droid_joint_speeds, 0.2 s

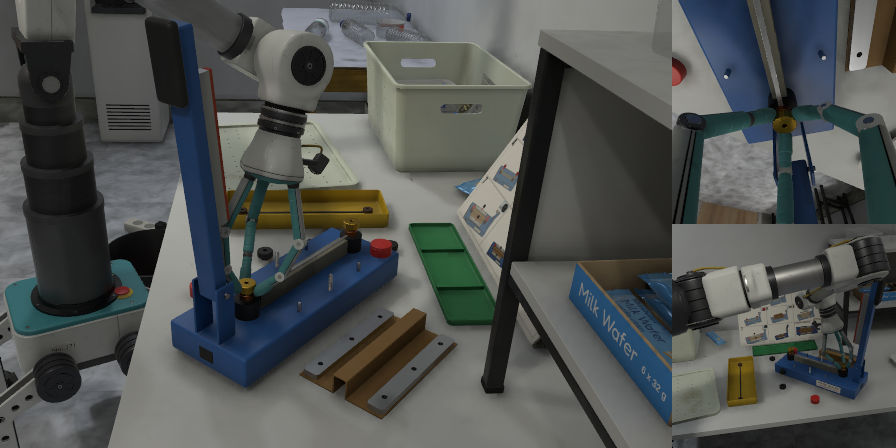R joints 70 117 -99 113 78 -75 107, 116 -725 796, -30 -14 -94, -26 -94 22, 19, tips 0 -16 199, 15 7 199, -13 9 199. Torso joints 314. Base. Camera -184 -1440 1282, 46 76 -45, 87 -50 4

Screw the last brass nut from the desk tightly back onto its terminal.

[0.11, 0.01, -0.06, 0.00, -0.03, -0.06, 0.25, 0.98, 0.000, 0.000, 0.000, 0.000, 0.000, 0.000, 0.000, 0.000, 0.000, -0.002, 0.000, 0.000, 0.00]
